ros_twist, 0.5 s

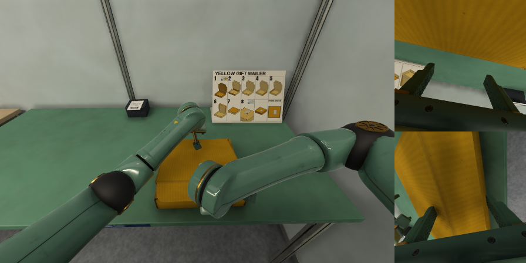R 436 -29 116, 53 0 -85, -85 -3 -53, 88. L 718 24 105, 63 3 -78, -4 100 0, 88. Base. Head 0 38. Camera 177 0 527, 79 0 -61, 0 -100 0

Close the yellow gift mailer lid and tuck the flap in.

right_twist: {linear: {x: -0.001, y: 0.000, z: 0.000}, angular: {x: 0.00, y: 0.00, z: 0.00}}
right_gripper: {position: 0.088}
left_twist: {linear: {x: 0.027, y: -0.016, z: -0.041}, angular: {x: 0.00, y: 0.03, z: 0.00}}
left_gripper: {position: 0.088}
cmd_vel: {linear: {x: 0.000, y: 0.000}, angular: {z: 0.000}}
head: {pan: 0.00, tilt: 0.00}
